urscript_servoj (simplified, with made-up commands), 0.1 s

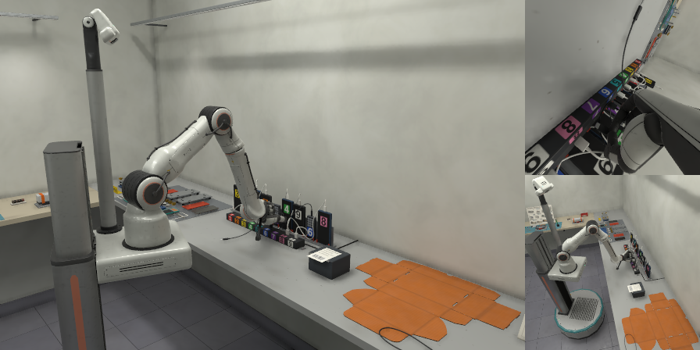R joints -21 49 112 -18 -61 -62, 697 327 864, 94 17 -30, -24 94 -23, 0, tips 24 56 155, 27 74 157, 9 64 89, -15 61 79, -32 59 72. Torso joints 578. Base. Camera -56 -1384 1538, 35 91 -24, 93 -36 -1
servoj([-0.3613, 0.8499, 1.9625, -0.3111, -1.0577, -1.0887])
rq_move(255)
set_thumb([0.024, 0.056, 0.155])
set_index([0.027, 0.074, 0.157])
set_middle([0.009, 0.064, 0.089])
set_ring([-0.015, 0.061, 0.079])
set_little([-0.032, 0.059, 0.072])
set_torso([0.578])
set_base([0.000, 0.000, 0.0000])

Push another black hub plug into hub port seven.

servoj([-0.3615, 0.8499, 1.9626, -0.3087, -1.0584, -1.0907])
set_thumb([0.026, 0.066, 0.150])
set_index([0.028, 0.066, 0.152])
set_ring([-0.015, 0.061, 0.080])
set_little([-0.031, 0.059, 0.072])
